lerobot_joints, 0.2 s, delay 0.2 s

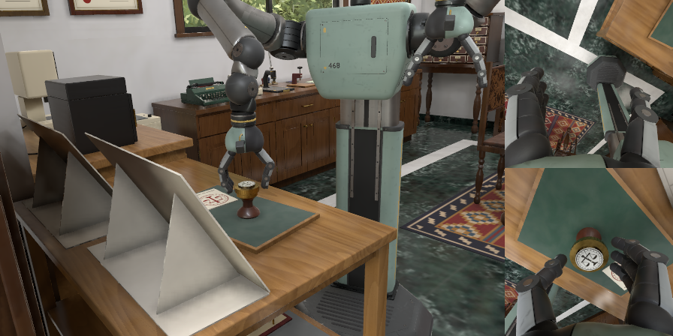R joints 114 21 -131 95 -57 20 -134, 559 -148 97, 0 -1 -100, 44 -90 1, 68, tips 0 -44 144, 23 42 146, 0 42 147, -23 41 146. L joints -16 137 40 126 -71 43 -113, 404 270 331, 0 0 -100, 0 -100 0, 126, tips 0 76 145, 23 -74 147, 0 -74 147, -23 -74 147. Torso joints 725. Base. Camera 1417 333 447, -84 -45 -30, -46 89 -6
{"right_j1.pos": 114.3, "right_j2.pos": 20.5, "right_j3.pos": -130.5, "right_j4.pos": 95.3, "right_j5.pos": -57.4, "right_j6.pos": 19.6, "right_j7.pos": -134.0, "right_grip.pos": 54, "right_thumb_x.pos": 0.0, "right_thumb_y.pos": -43.9, "right_thumb_z.pos": 144.4, "right_index_x.pos": 23.0, "right_index_y.pos": 41.5, "right_index_z.pos": 146.0, "right_middle_x.pos": 0.0, "right_middle_y.pos": 42.0, "right_middle_z.pos": 146.7, "right_ring_x.pos": -23.0, "right_ring_y.pos": 41.5, "right_ring_z.pos": 146.0, "left_j1.pos": -16.5, "left_j2.pos": 136.5, "left_j3.pos": 40.2, "left_j4.pos": 126.1, "left_j5.pos": -70.7, "left_j6.pos": 43.2, "left_j7.pos": -112.6, "left_grip.pos": 100, "left_thumb_x.pos": 0.0, "left_thumb_y.pos": 75.7, "left_thumb_z.pos": 144.9, "left_index_x.pos": 23.0, "left_index_y.pos": -74.1, "left_index_z.pos": 146.5, "left_middle_x.pos": 0.0, "left_middle_y.pos": -74.1, "left_middle_z.pos": 146.5, "left_ring_x.pos": -23.0, "left_ring_y.pos": -74.1, "left_ring_z.pos": 146.5, "t1.pos": 724.8, "forward.pos": 0.0, "left.pos": 0.0, "turn_left.pos": 0.0}

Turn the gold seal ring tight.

{"right_j1.pos": 113.3, "right_j2.pos": 21.3, "right_j3.pos": -128.9, "right_j4.pos": 95.3, "right_j5.pos": -58.8, "right_j6.pos": 18.6, "right_j7.pos": -134.3, "right_grip.pos": 50, "right_thumb_x.pos": 0.0, "right_thumb_y.pos": -39.9, "right_thumb_z.pos": 145.4, "right_index_x.pos": 23.0, "right_index_y.pos": 37.5, "right_index_z.pos": 147.0, "right_middle_x.pos": 0.0, "right_middle_y.pos": 39.0, "right_middle_z.pos": 146.7, "right_ring_x.pos": -23.0, "right_ring_y.pos": 37.5, "right_ring_z.pos": 147.0, "left_j1.pos": -16.5, "left_j2.pos": 136.5, "left_j3.pos": 40.2, "left_j4.pos": 126.1, "left_j5.pos": -70.7, "left_j6.pos": 43.2, "left_j7.pos": -112.6, "left_grip.pos": 100, "left_thumb_x.pos": 0.0, "left_thumb_y.pos": 75.7, "left_thumb_z.pos": 144.9, "left_index_x.pos": 23.0, "left_index_y.pos": -74.1, "left_index_z.pos": 146.5, "left_middle_x.pos": 0.0, "left_middle_y.pos": -74.1, "left_middle_z.pos": 146.5, "left_ring_x.pos": -23.0, "left_ring_y.pos": -74.1, "left_ring_z.pos": 146.5, "t1.pos": 724.9, "forward.pos": 0.0, "left.pos": 0.1, "turn_left.pos": 0.0}
